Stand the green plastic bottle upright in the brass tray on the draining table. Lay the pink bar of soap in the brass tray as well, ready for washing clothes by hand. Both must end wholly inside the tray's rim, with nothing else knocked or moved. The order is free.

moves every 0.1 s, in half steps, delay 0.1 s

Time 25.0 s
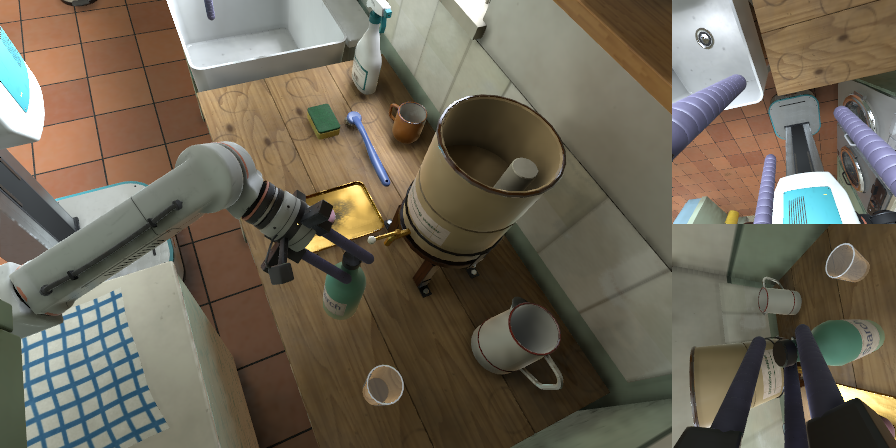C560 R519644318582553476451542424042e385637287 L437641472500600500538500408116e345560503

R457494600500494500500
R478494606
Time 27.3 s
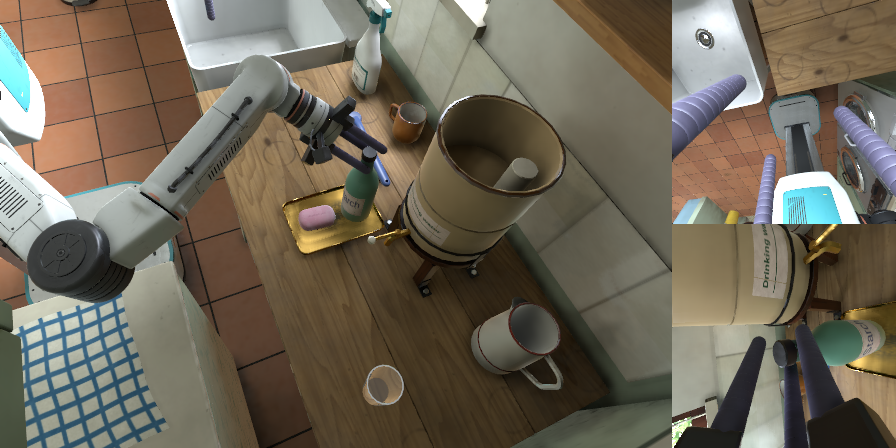C560 R532655378584553486460542419042e418640312 L438641472500600500538500408116e345560503

R494508502
R494522500
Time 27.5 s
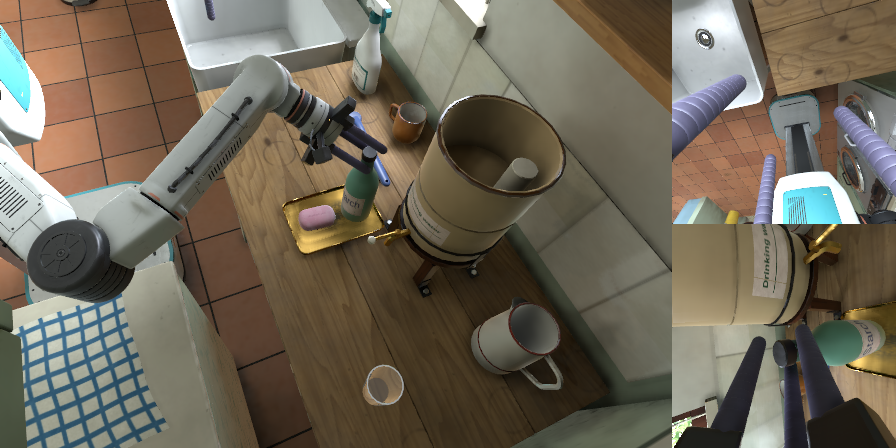C560 R532656378584553486460543419042e418641312 L438641472500600500538500408116e345560503

R494522500
R494510500
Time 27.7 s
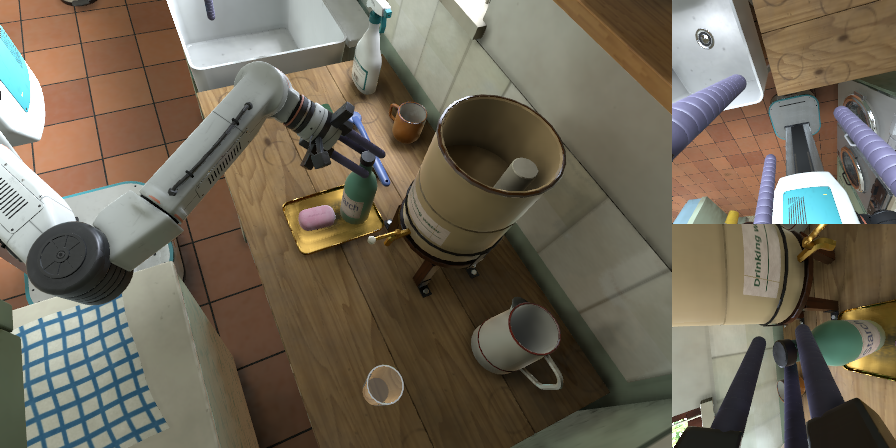C560 R532659378584553486460543419042e418641312 L438641472500600500538500408116e345560503

R494500502
hold
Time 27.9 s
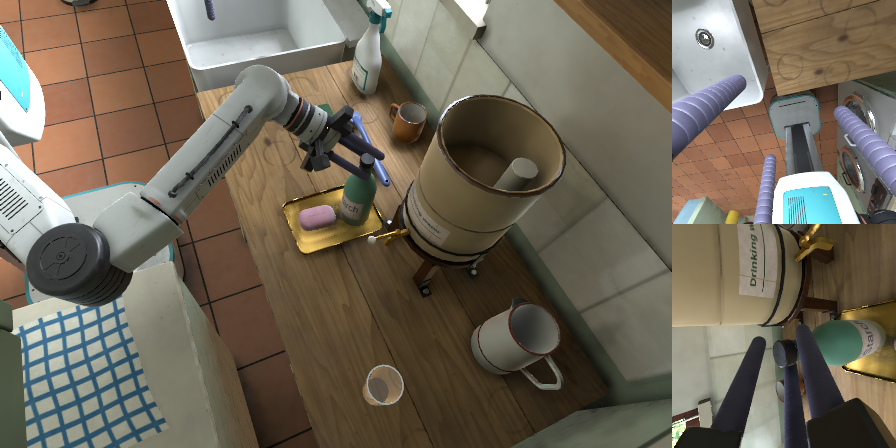C560 R532660378584552486460543419042e418642311 L437641472500600500538500408116e345560503

hold
hold
R496494501500500500500
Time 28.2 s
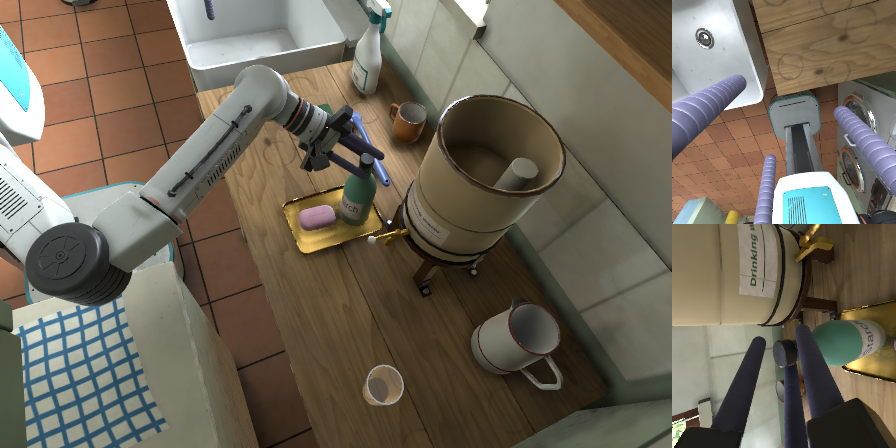C560 R532660378584552486460543419042e418642311 L438641472500600500538500408116e345560503

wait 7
R496496501500500500526
hold
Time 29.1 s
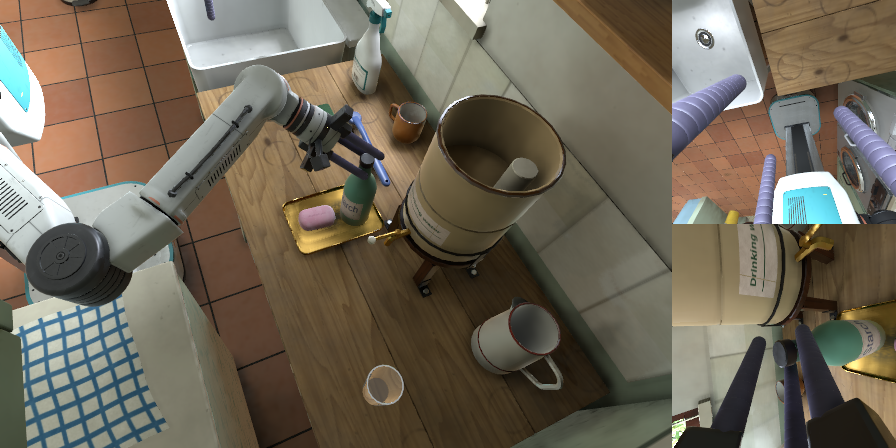C560 R532660378584552486460543419042e418642311 L438641472500600500538500408116e345560503

hold
hold
